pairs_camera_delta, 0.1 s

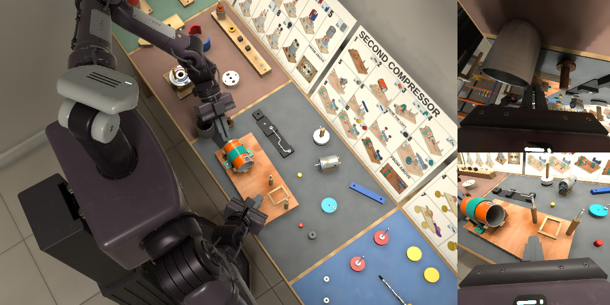R 86 136 1550, 43 -41 80, 86 45 -24, 0. L -10 -49 1614, 33 90 29, 86 -41 30, 5. Base. Camera 1516, -7 -39 -92

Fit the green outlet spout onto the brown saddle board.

R: position x=+0 y=+10 z=+12 rotation rx=-2.3 ry=-0.7 rz=+0.2 | L: position x=+0 y=+1 z=+1 rotation rx=-0.2 ry=+0.0 rz=+0.1 grip=+14 | base forward=+0 left=+0 turn_left=+0.0
